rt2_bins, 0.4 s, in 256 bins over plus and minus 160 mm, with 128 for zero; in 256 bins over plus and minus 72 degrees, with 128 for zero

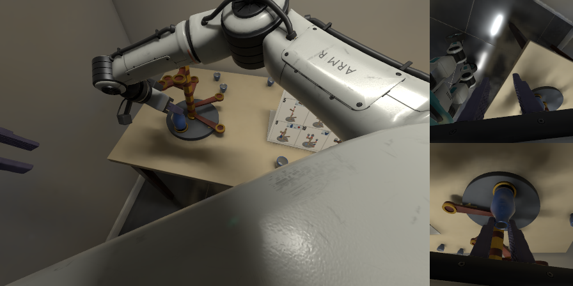R 573 -54 131, 30 -45 -84, 83 56 0, 27. L 430 284 258, -1 -29 -96, 100 -4 0, 47. Base. Head -23 57. Camera 134 -27 544, 50 -21 -84, -39 -92 0

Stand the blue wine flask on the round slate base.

0 129 127 123 128 128 128 211 128 128 128 128 128 128 162 128 128 128 128 128
